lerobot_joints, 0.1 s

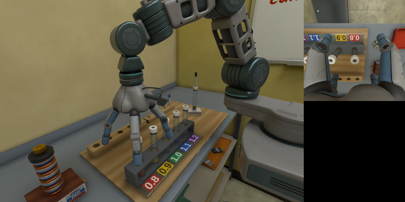R joints 19 -82 25 92 0 64 20, 408 314 170, 0 0 -100, 73 68 0, 160, tips 0 -92 158, 93 0 158, 0 93 158, -93 0 158. Torso joints 591. Base. Camera 131 575 424, 59 -72 -36, -78 -62 -6
{"j1.pos": 19.1, "j2.pos": -81.7, "j3.pos": 24.6, "j4.pos": 91.7, "j5.pos": 0.0, "j6.pos": 63.7, "j7.pos": 19.7, "grip.pos": 100, "thumb_x.pos": 0.0, "thumb_y.pos": -92.4, "thumb_z.pos": 157.6, "index_x.pos": 92.7, "index_y.pos": 0.0, "index_z.pos": 157.7, "middle_x.pos": 0.0, "middle_y.pos": 92.6, "middle_z.pos": 157.8, "ring_x.pos": -92.6, "ring_y.pos": 0.0, "ring_z.pos": 157.6, "t1.pos": 591.0, "forward.pos": 0.0, "left.pos": 0.0, "turn_left.pos": 0.0}

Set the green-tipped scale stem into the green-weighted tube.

{"j1.pos": 18.7, "j2.pos": -81.3, "j3.pos": 23.8, "j4.pos": 91.2, "j5.pos": 0.0, "j6.pos": 64.9, "j7.pos": 19.6, "grip.pos": 89, "thumb_x.pos": 0.0, "thumb_y.pos": -80.4, "thumb_z.pos": 157.6, "index_x.pos": 81.7, "index_y.pos": 0.0, "index_z.pos": 157.5, "middle_x.pos": 0.0, "middle_y.pos": 81.3, "middle_z.pos": 157.7, "ring_x.pos": -80.6, "ring_y.pos": 0.0, "ring_z.pos": 157.6, "t1.pos": 591.1, "forward.pos": 0.0, "left.pos": 0.0, "turn_left.pos": 0.0}
